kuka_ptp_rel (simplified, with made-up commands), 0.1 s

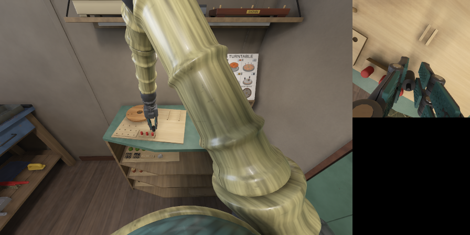R joints 141 -10 -3 107 17 -34 7, 722 -177 69, 1 0 -100, -31 -95 0, 20. Torso joints 633. Camera 126 -39 613, 69 -36 -63, -46 -89 0

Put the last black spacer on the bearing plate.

PTP_REL {A1 0.83, A2 0.76, A3 -0.65, A4 0.96, A5 -0.28, A6 0.05, A7 -0.90}
GRIP(0.0)
